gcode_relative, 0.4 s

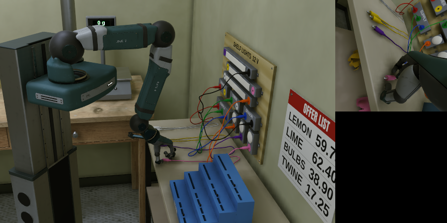R 315 271 -2, 25 -11 -96, 40 92 0, 19, tips 17 23 106, 17 71 108, 6 43 74. Base. Camera 879 -1002 854, -37 83 -41, 91 41 2

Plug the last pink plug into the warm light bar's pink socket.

G91 G1 X0.0 Y0.0 Z0.0 A0.0 B0.0 C0.0 S10.8
M100 (thumb) 1.3 5.1 -0.1
M100 (index) 1.2 -8.5 0.0
